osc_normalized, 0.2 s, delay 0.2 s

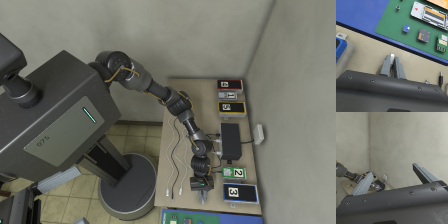R 389 -67 746, 36 93 -7, 86 -30 41, 110. L 558 174 16, 44 -48 -76, -74 -67 0, 11. Base. Camera 569 10 1104, -37 36 -86, 78 62 -7

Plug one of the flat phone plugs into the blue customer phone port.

[0.000, 0.000, 0.000, 0.000, 0.000, 0.000, -1.00, -0.002, 0.005, 0.045, -0.001, 0.001, 0.027, 1.00, 0.000, 0.000, 0.000]
